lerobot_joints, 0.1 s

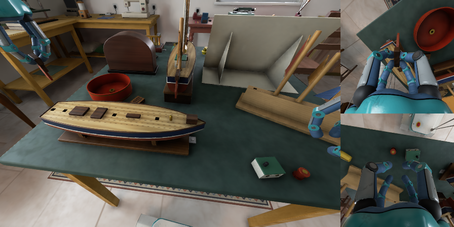R joints 66 65 -81 129 74 -76 21, 338 -239 131, 1 1 -100, 53 85 1, 34, tips 0 -24 123, 23 0 123, 0 23 123, -23 0 123. L joints 63 87 -69 114 -89 77 63, 396 403 200, 0 1 -100, 93 36 0, 13, tips 0 12 121, 14 0 121, 0 -15 122, -14 0 121. Torso joints 478. Base. Head 12 44. Camera 157 17 315, 70 15 -70, 21 -98 0
{"right_j1.pos": 66.2, "right_j2.pos": 64.9, "right_j3.pos": -80.5, "right_j4.pos": 128.7, "right_j5.pos": 74.4, "right_j6.pos": -75.8, "right_j7.pos": 21.2, "right_grip.pos": 27, "right_thumb_x.pos": 0.0, "right_thumb_y.pos": -23.8, "right_thumb_z.pos": 123.2, "right_index_x.pos": 23.3, "right_index_y.pos": 0.0, "right_index_z.pos": 123.1, "right_middle_x.pos": 0.0, "right_middle_y.pos": 23.4, "right_middle_z.pos": 123.1, "right_ring_x.pos": -23.4, "right_ring_y.pos": 0.0, "right_ring_z.pos": 123.1, "left_j1.pos": 62.7, "left_j2.pos": 86.9, "left_j3.pos": -69.2, "left_j4.pos": 114.1, "left_j5.pos": -88.6, "left_j6.pos": 77.2, "left_j7.pos": 62.5, "left_grip.pos": 11, "left_thumb_x.pos": 0.0, "left_thumb_y.pos": 12.3, "left_thumb_z.pos": 120.9, "left_index_x.pos": 14.2, "left_index_y.pos": 0.0, "left_index_z.pos": 121.4, "left_middle_x.pos": 0.0, "left_middle_y.pos": -14.6, "left_middle_z.pos": 121.6, "left_ring_x.pos": -13.7, "left_ring_y.pos": 0.0, "left_ring_z.pos": 121.3, "t1.pos": 478.0, "forward.pos": 0.0, "left.pos": 0.0, "turn_left.pos": 0.0, "pan.pos": 12.0, "tilt.pos": 44.0}

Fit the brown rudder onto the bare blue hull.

{"right_j1.pos": 61.2, "right_j2.pos": 64.7, "right_j3.pos": -82.7, "right_j4.pos": 126.4, "right_j5.pos": 68.7, "right_j6.pos": -72.6, "right_j7.pos": 22.0, "right_grip.pos": 27, "right_thumb_x.pos": 0.0, "right_thumb_y.pos": -23.1, "right_thumb_z.pos": 122.6, "right_index_x.pos": 23.2, "right_index_y.pos": 0.0, "right_index_z.pos": 122.7, "right_middle_x.pos": 0.0, "right_middle_y.pos": 23.2, "right_middle_z.pos": 122.7, "right_ring_x.pos": -23.2, "right_ring_y.pos": 0.0, "right_ring_z.pos": 122.7, "left_j1.pos": 61.8, "left_j2.pos": 88.9, "left_j3.pos": -69.0, "left_j4.pos": 116.5, "left_j5.pos": -88.5, "left_j6.pos": 76.5, "left_j7.pos": 69.9, "left_grip.pos": 0, "left_thumb_x.pos": 1.0, "left_thumb_y.pos": -12.0, "left_thumb_z.pos": 103.6, "left_index_x.pos": -23.7, "left_index_y.pos": -1.0, "left_index_z.pos": 82.5, "left_middle_x.pos": 2.0, "left_middle_y.pos": 24.4, "left_middle_z.pos": 81.6, "left_ring_x.pos": 21.3, "left_ring_y.pos": -1.0, "left_ring_z.pos": 91.3, "t1.pos": 478.0, "forward.pos": -0.1, "left.pos": 0.0, "turn_left.pos": 0.0, "pan.pos": 12.0, "tilt.pos": 44.0}
